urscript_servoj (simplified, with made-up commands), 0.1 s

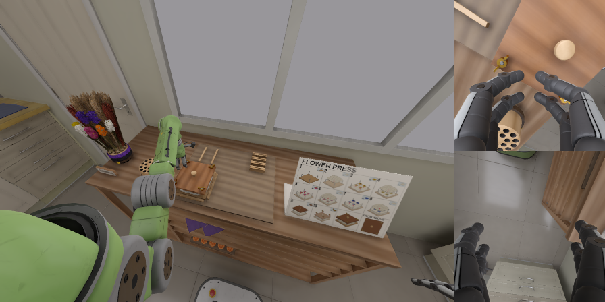R joints 67 -26 95 47 115 154 36, 236 -552 153, 0 0 -100, 98 22 0, 126, tips 18 -74 147, 18 74 147, -18 74 147, -18 -74 147. L joints 22 16 75 8 43 -123 52, 568 389 130, 0 0 -100, -86 -51 0, 15, tips 18 16 146, 18 -16 146, -18 -15 146, -18 16 146. Torso joints 761. Base. Camera 113 20 752, 69 18 -70, 25 -97 0
right: servoj([1.1611, -0.4604, 1.6534, 0.8164, 2.0050, 2.6872, 0.6211])
right: rq_move(0)
right: set_thumb([0.018, -0.074, 0.147])
right: set_index([0.018, 0.074, 0.147])
right: set_middle([-0.018, 0.074, 0.147])
right: set_ring([-0.018, -0.074, 0.147])
left: servoj([0.3766, 0.2869, 1.3158, 0.1340, 0.7465, -2.1502, 0.9043])
left: rq_move(224)
left: set_thumb([0.018, 0.016, 0.146])
left: set_index([0.018, -0.016, 0.146])
left: set_middle([-0.018, -0.015, 0.146])
left: set_ring([-0.018, 0.016, 0.146])
set_torso([0.761])
set_base([0.000, 0.000, 0.0000])

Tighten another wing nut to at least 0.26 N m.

right: servoj([1.1600, -0.4591, 1.6522, 0.8161, 2.0052, 2.6870, 0.6223])
left: servoj([0.4038, 0.1120, 1.5339, 0.0867, 0.7506, -2.1596, 1.2139])
left: set_middle([-0.018, -0.016, 0.147])
set_base([0.000, 0.000, 0.0001])
